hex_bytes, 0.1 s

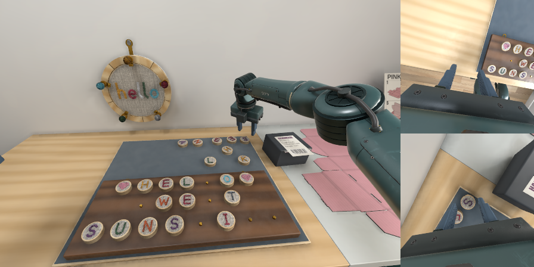R 193 344 579, 21 96 21, 76 -2 -65, 49. L -383 183 206, -1 99 14, 100 0 7, 50. Base. Camera 413, 0 53 85, 100 0 0

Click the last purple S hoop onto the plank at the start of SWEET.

7C97F489F8008008008CD8008008008008008008CC800800800
